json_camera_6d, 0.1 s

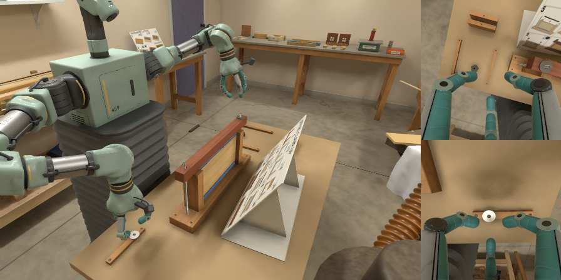R -232 254 760, 0 87 50, -88 24 -42, 44, tips 0 -30 133, 26 15 133, -26 15 133. L 118 -203 1118, 30 85 43, 24 37 -90, 57, tips 0 36 147, 32 -18 147, -31 -18 147. Base. Camera 651, 0 -87 -50
{"right": {"position": [-0.232, 0.254, 0.760], "rotation": [0.484, 0.439, -0.757, -0.875, 0.242, -0.419], "gripper": 0.044, "thumb": [0.000, -0.030, 0.133], "index": [0.026, 0.015, 0.133], "middle": [-0.026, 0.015, 0.133]}, "left": {"position": [0.118, -0.203, 1.118], "rotation": [0.921, -0.377, 0.092, 0.241, 0.369, -0.898], "gripper": 0.057, "thumb": [0.000, 0.036, 0.147], "index": [0.032, -0.018, 0.147], "middle": [-0.031, -0.018, 0.147]}, "base": [0.000, 0.000, 0.000]}

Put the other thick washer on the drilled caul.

{"right": {"position": [-0.230, 0.272, 0.773], "rotation": [0.488, 0.438, -0.755, -0.873, 0.243, -0.423], "gripper": 0.044, "thumb": [0.000, -0.030, 0.133], "index": [0.026, 0.015, 0.133], "middle": [-0.026, 0.015, 0.133]}, "left": {"position": [0.118, -0.203, 1.118], "rotation": [0.921, -0.378, 0.092, 0.241, 0.369, -0.898], "gripper": 0.056, "thumb": [0.000, 0.036, 0.147], "index": [0.032, -0.019, 0.147], "middle": [-0.032, -0.019, 0.147]}, "base": [0.000, 0.000, 0.000]}
